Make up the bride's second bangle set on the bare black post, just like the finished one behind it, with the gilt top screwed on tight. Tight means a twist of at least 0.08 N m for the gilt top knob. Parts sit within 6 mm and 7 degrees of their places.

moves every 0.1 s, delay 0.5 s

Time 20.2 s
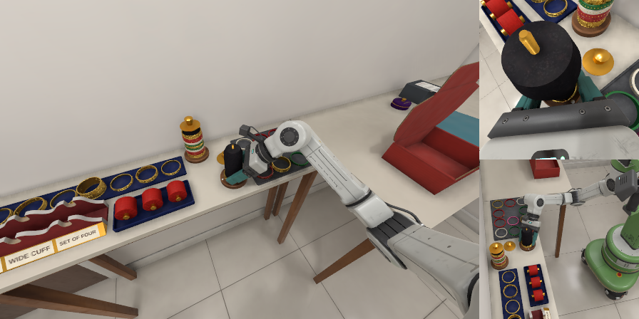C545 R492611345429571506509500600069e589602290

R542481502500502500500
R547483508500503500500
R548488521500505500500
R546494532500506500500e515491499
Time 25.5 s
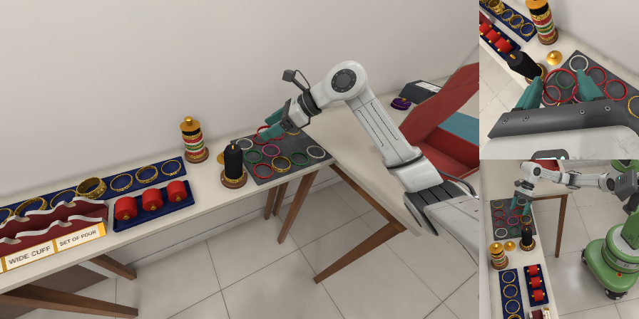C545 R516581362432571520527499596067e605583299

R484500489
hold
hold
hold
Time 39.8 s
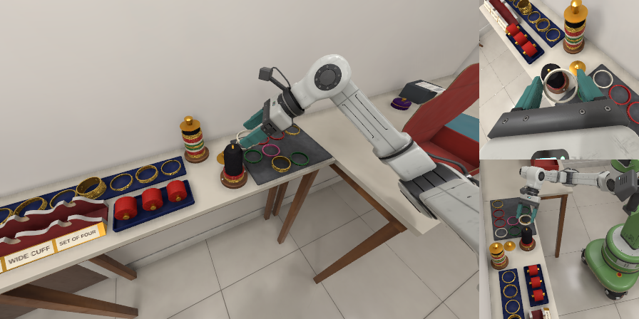C545 R503576349430571509513500599067e602577307

R500513500
R500527500
R500539501
R501545500
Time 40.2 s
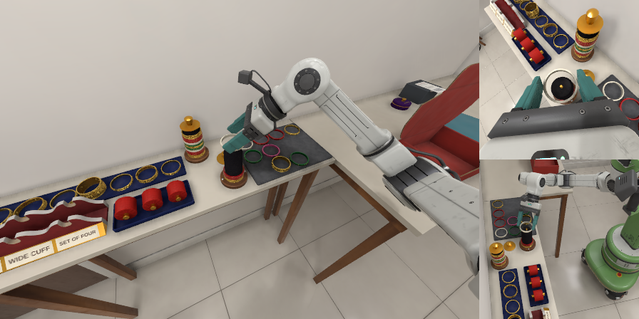C545 R492576345430571507509500600067e596577310

R501546500
R501542500
R500527500
R500512500500500500511
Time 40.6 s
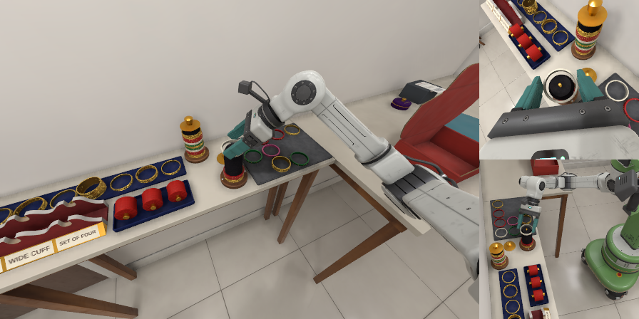C545 R492584345429571507509500600067e596581308

R501503500
hold
hold
R500499500
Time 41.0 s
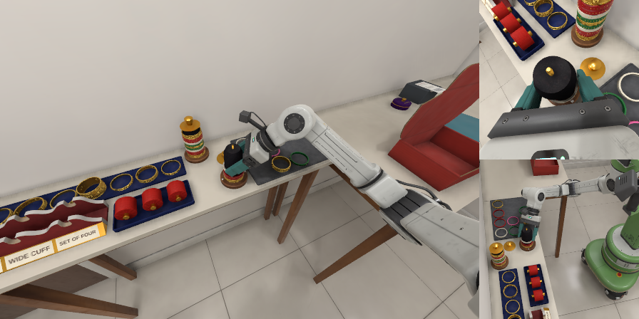C545 R492602345429571507509500600067e596591298

hold
hold
R513497498
R528495499
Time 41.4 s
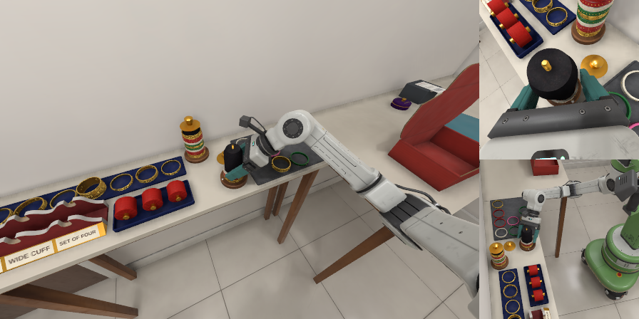C545 R492604345429570507510500600078e596593296

R537494509500503500500
R537495522500507499500
R526499538500512500500e505495501
R513503549500515500500e495495510
R504505546500514500500
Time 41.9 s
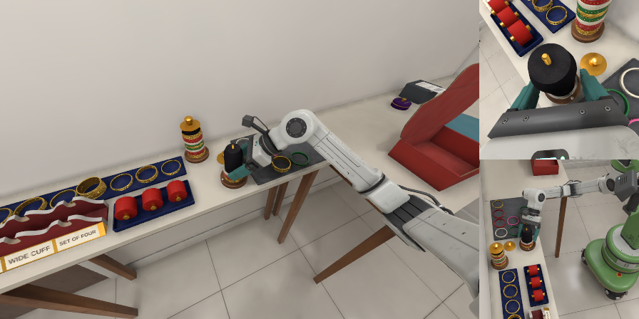C545 R496603344429570507510500600078e597593296

R503503536500511500500
R501501520500506500500
R500500507
hold
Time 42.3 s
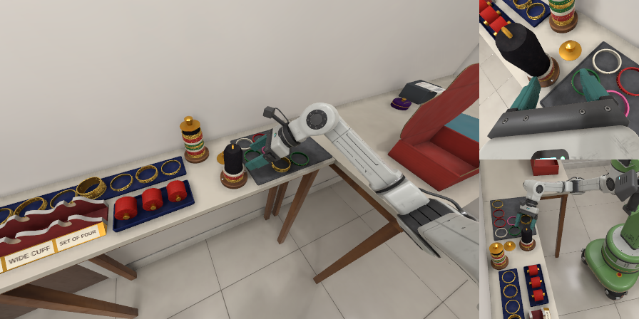C546 R508603355431570516523500597078e603593291

hold
hold
R500514500500501500500
R500527500
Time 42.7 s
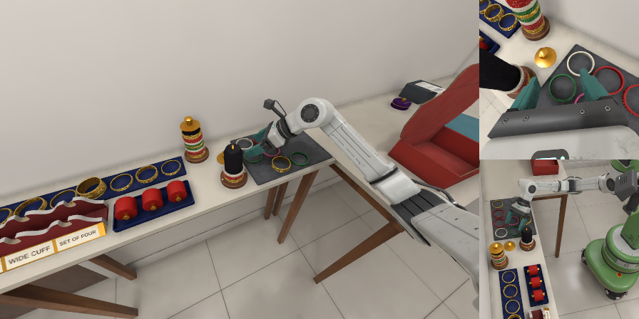C545 R509604369434571524534500594078e600589297

R500527500
R500517500
hold
R500502500
hold
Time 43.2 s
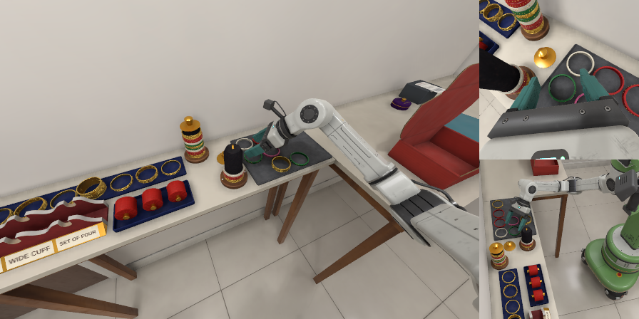C545 R509604369434571524534500594078e600590296

R500500500500500500486
hold
hold
hold
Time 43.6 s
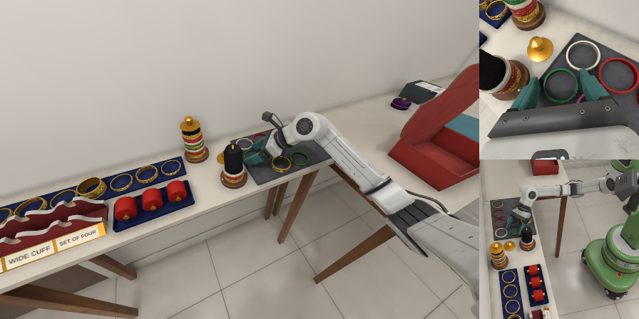C546 R509615368434571525535500593078e599595292

hold
hold
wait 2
R500499500500500500496
hold
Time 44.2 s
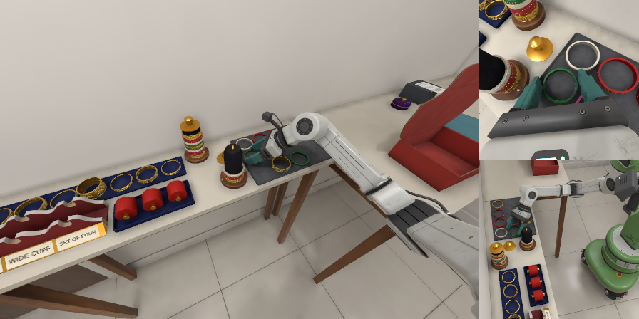C545 R509614369434571525535500594071e599594293

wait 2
R500486500
R500471499
R499458498500499500500
R498451497
R496446495500498500500
R494447491500497500500
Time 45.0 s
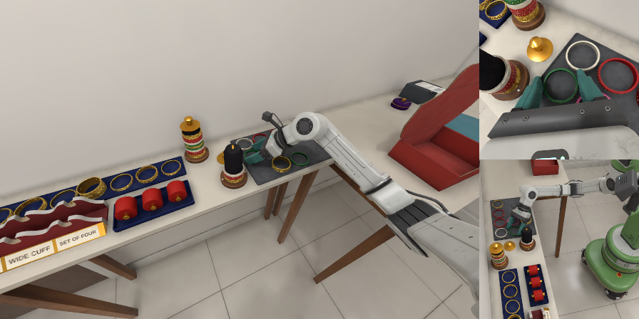C545 R509613369434571525535500594067e599594293

R487454482500494500500
R480463472500492500500
R473479463500489501500e490495511
R470493459500487501500e487504506
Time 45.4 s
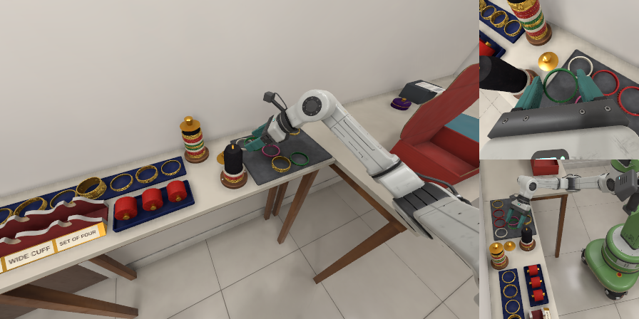C546 R509596367434571524535500594067e601587298

R473500463500488500500e487505505
R480500472500491500500
R489500485500495500500
R496500495
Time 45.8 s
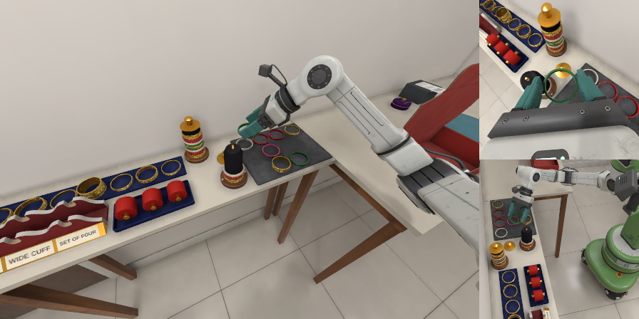C545 R502577359432571518525500597067e602576308

hold
hold
R500511500
R500524500
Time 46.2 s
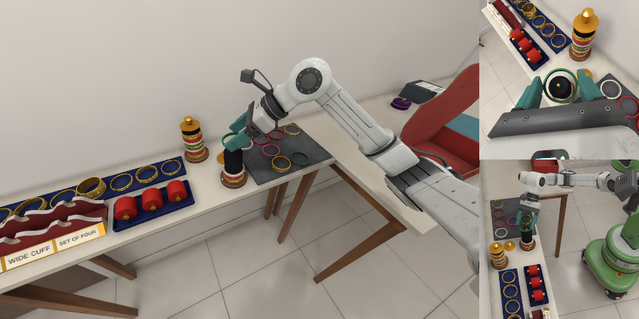C545 R492576345430571507510500599067e597577310

R500536500
R501542500499500500500
R500543500
R501538500
R500525500
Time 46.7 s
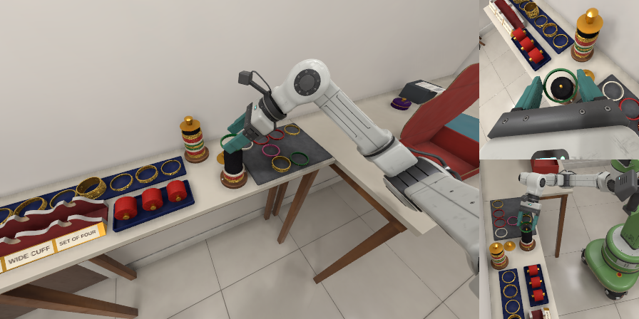C545 R492578345430571507510500600067e597578309

R500511500500500500511
R500503500
hold
hold
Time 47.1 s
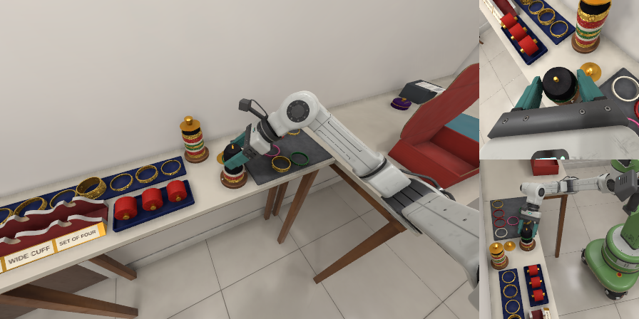C545 R492595345429571506510501600067e597588301

hold
hold
R514497499
R529494498
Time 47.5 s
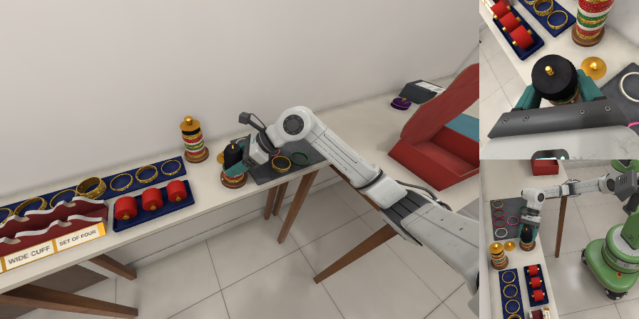C545 R492602345429570506509501600070e596592298

R541493504
R545495512500501500500
R543498526500503500500e514495491
R537500537500505500500e508492501
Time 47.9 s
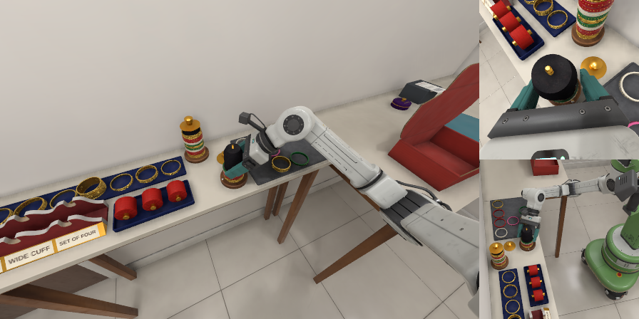C545 R492602345429571506509501600078e596591298

R532502544500505499500e505489508
R532503545500505500500
R531503545500505500500
R531503545500505500500
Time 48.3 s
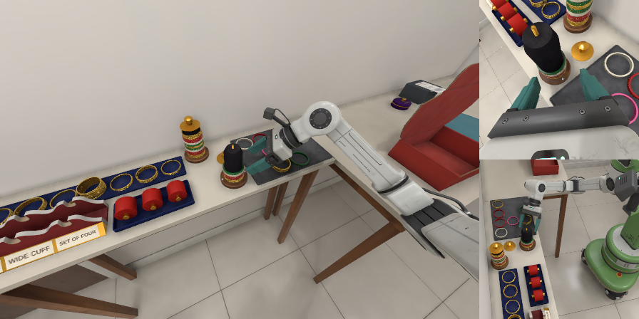C545 R509599348429570508511500599078e604591292

R531502545501505500500
R531502545501506500500
R531503545500506500500
R530503545500506500500
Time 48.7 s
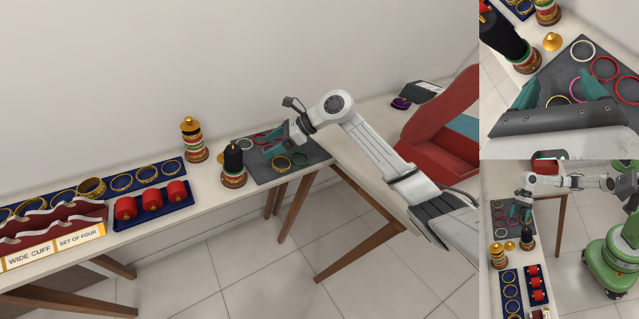C545 R523601367430570512518501598078e607587294

R530503545501505499500
R530502544501505499500
R525502537500505500500
R519502528500504500500
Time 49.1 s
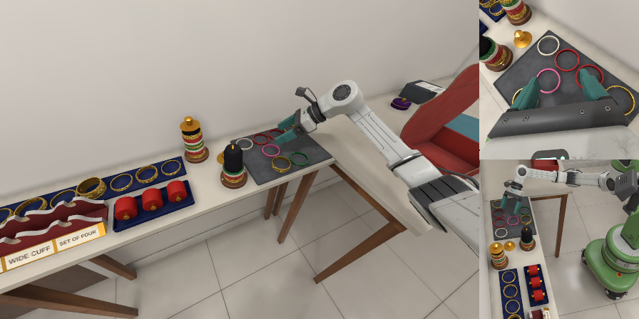C545 R537602386431570518525501597078e607581300

R510501516
hold
R500500500
hold
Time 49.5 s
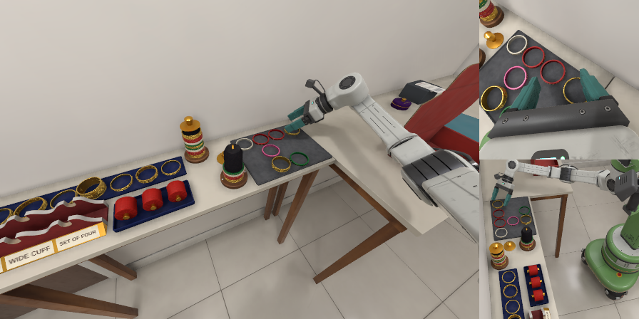C546 R550604403433571523533501595078e603573308

R500502499
R501514498
R502526498
R502526499
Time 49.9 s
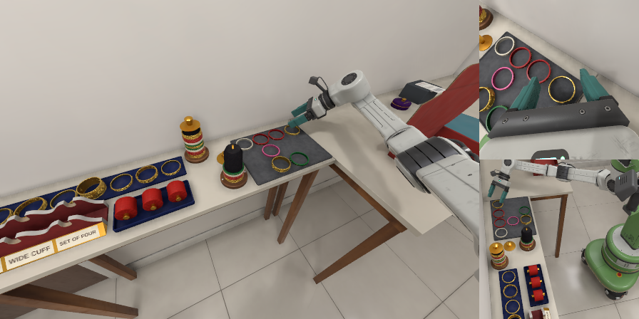C545 R553604410433571524534501594078e600567314

R500516500
R500507499
R500502499
hold
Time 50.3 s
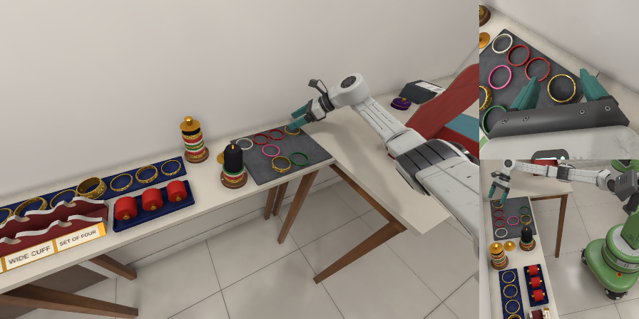C545 R553608410434571524534500594078e600568314

R500499500500501500485
hold
hold
hold
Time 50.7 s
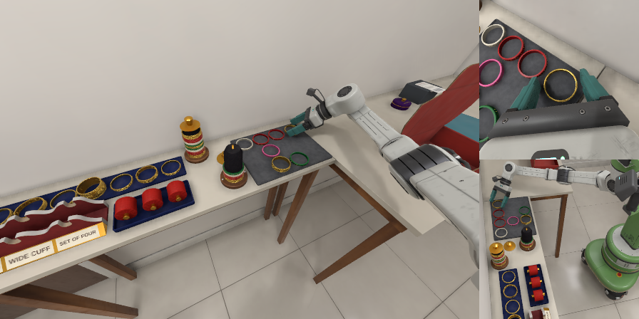C546 R554615408434571524535500594078e598572312

hold
hold
hold
R500500500
R500500500500500500496
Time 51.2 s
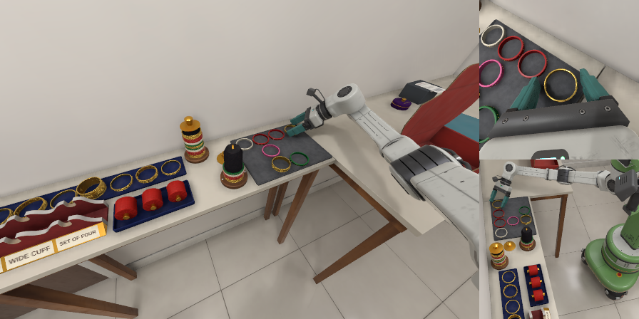C545 R554614409434571525535500594077e598572313

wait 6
R500486500
R498472498
R492460491
R484459483
R476465474
R469474467500499500500
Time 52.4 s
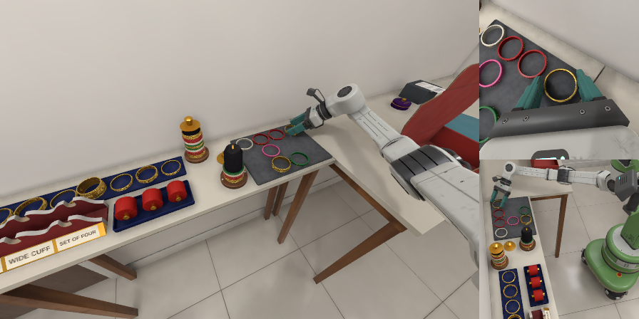C545 R554614409434571525535500594066e598572313

R465481464e507513486
R464482463
R464482463
R464482463
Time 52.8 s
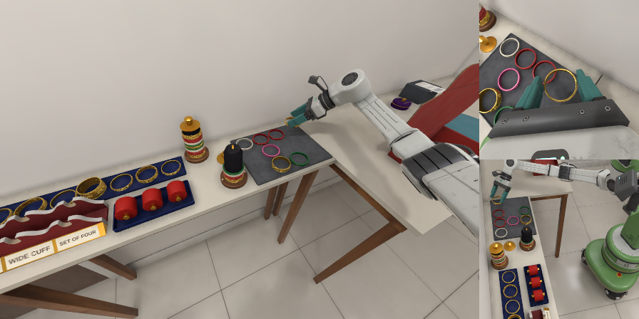C546 R551601405434571525536500593066e604570310

R465482463
R464482463
R464482463
R464484463500500500500
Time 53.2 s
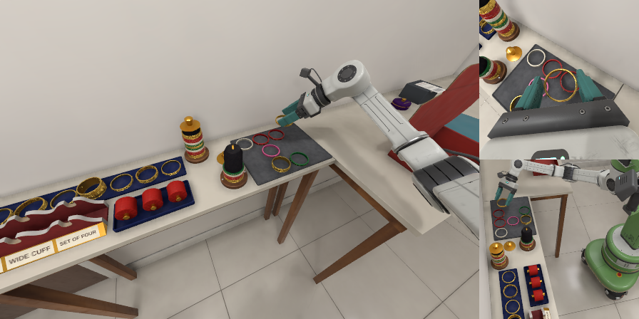C545 R536590392434571525535500594066e607573305

R464487463
R463491462
R463496462e487504508
R464499463
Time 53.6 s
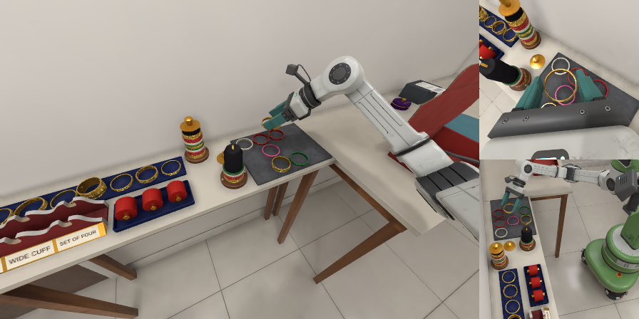C545 R523583378434571525535500594066e609574304

R469501469
R477500476
R487500486
hold
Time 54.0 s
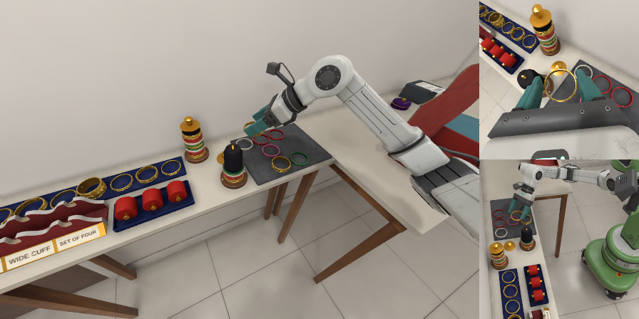C545 R506577360434571525535500594066e606573306

hold
hold
R500511500
R500523500
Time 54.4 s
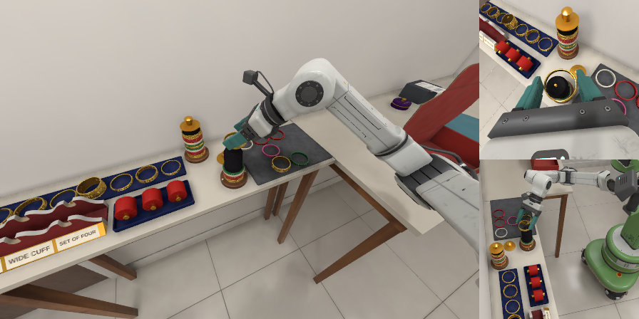C545 R493577347434571525535500594066e601574310

R501533500
R501538500
R500539500
R500535500
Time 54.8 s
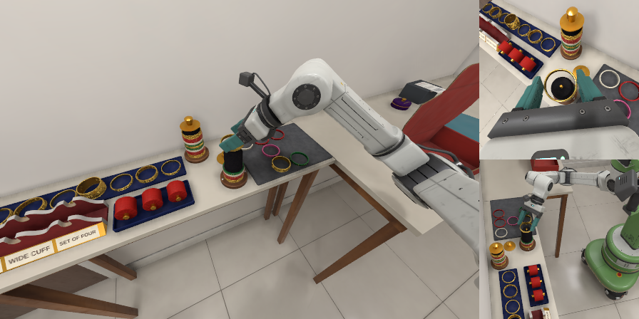C545 R492577345434571525535500594066e600574310

R501523500
R501511500500500500512
hold
R500502500
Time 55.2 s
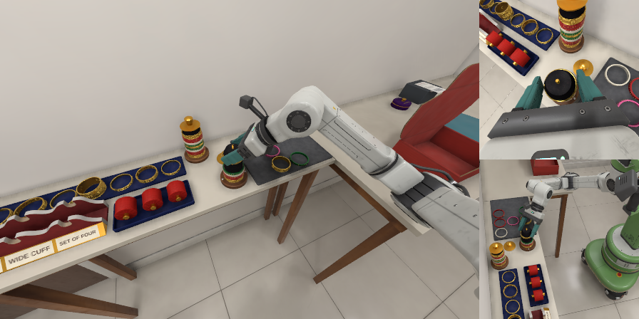C545 R492591345434571525535500594066e601583304

hold
hold
hold
hold
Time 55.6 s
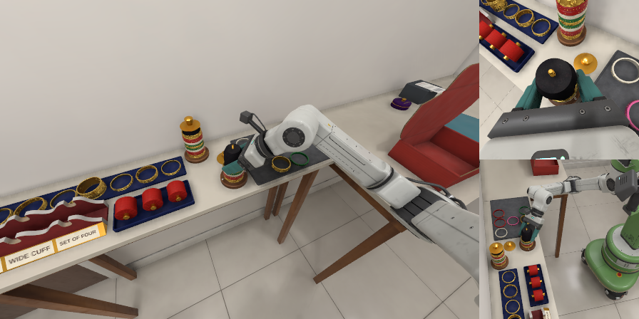C545 R492599345433570525535500594066e601588298

hold
R512498495
R525495491
R538494492
R545495496500499499500
R548499506500498499500e524499473
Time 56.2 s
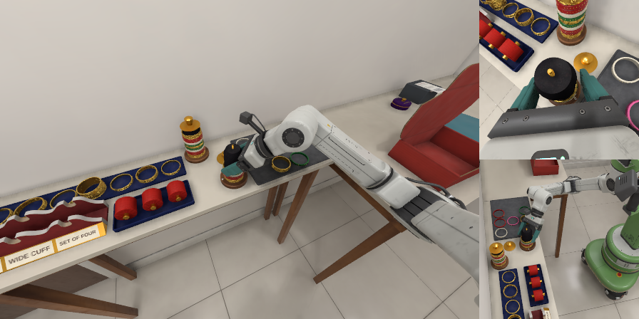C545 R492600345434571525535500594078e601588298

R547503516499498500500
R545506522499497500500
R544506524500497500500
R544506525500498500500
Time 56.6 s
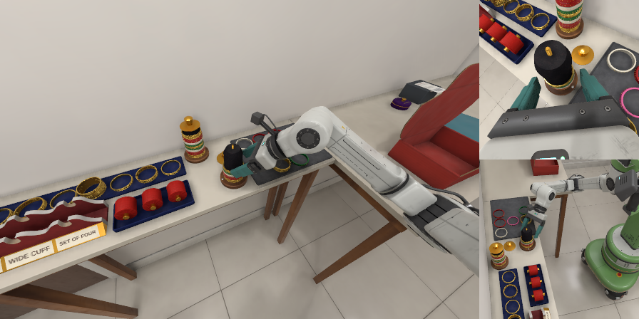C546 R501599342434570525536500593078e607590290

R544506525500498500500
R544506526500498500500
R542506525500498500500
R535505520500498500500
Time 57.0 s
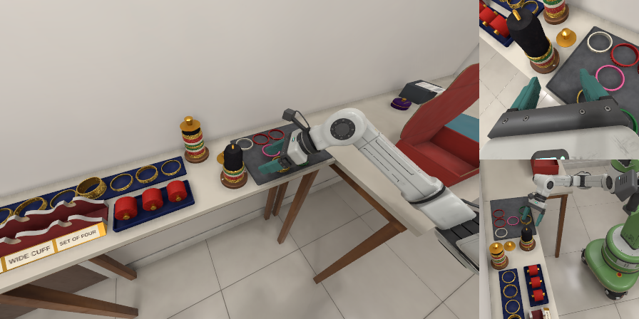C545 R521599348433571523532500595078e616587282

R526503515500498500500
R513502508
R504501503
hold
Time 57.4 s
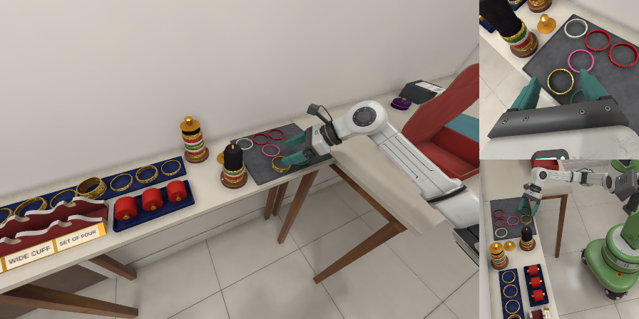C545 R540602359432570520529500596078e620584280

hold
R500514499
R500527499
R499526500
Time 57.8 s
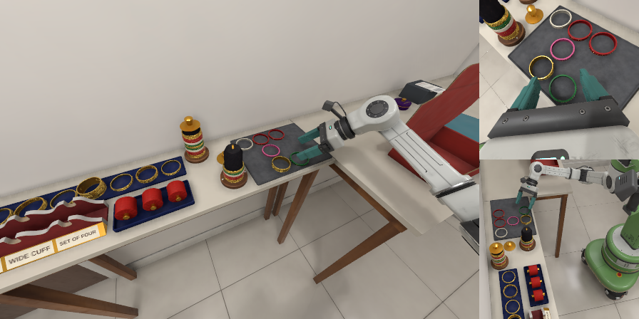C546 R552605365431570519527501596078e622583280

R500516500
R500508500
hold
hold
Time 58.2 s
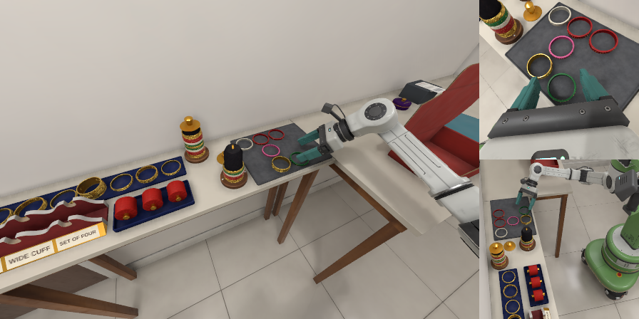C546 R552609365432571519527500596078e621584279

R500500500500500499487
hold
hold
hold
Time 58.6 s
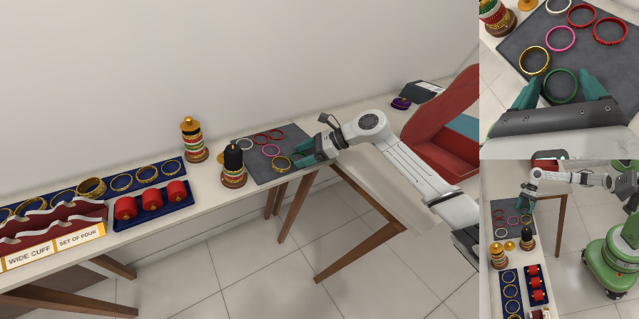C545 R551614366431570518526500596078e619586279

hold
hold
hold
R500499500500500500496
Re498504498
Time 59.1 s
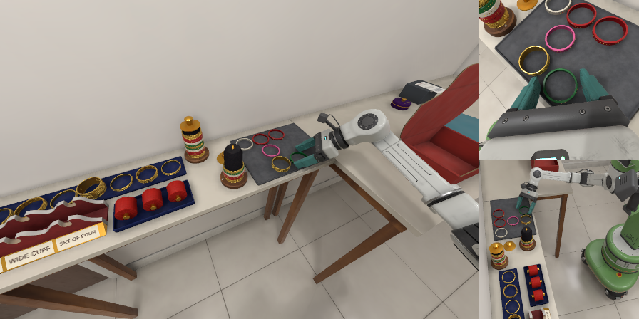C545 R551614366432571518526500596077e619586279

hold
R500500499
R500497500
R500485500
R500470500
R499456499
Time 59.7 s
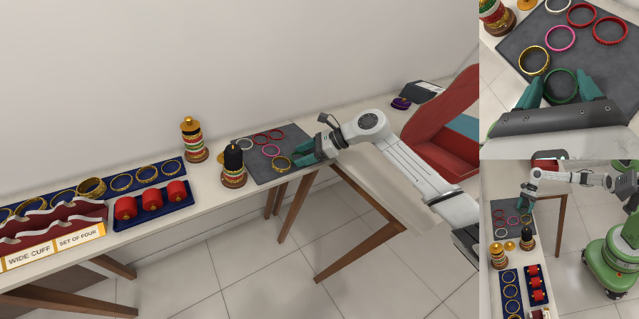C545 R551614366432571518526500596067e619586279

R494449497500501500500
R481452493500502500500
R468460489500504501500
R457471486501505501500e496494513
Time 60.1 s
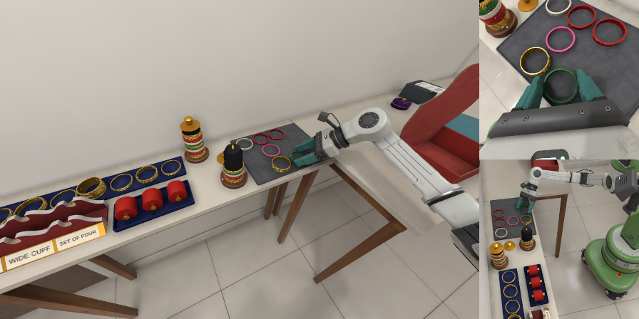C545 R551611366432571518526500596067e620585280

R452480484501506500500e492497515
R449485483500507500500
R449486483500507501500
R449486483500506501500
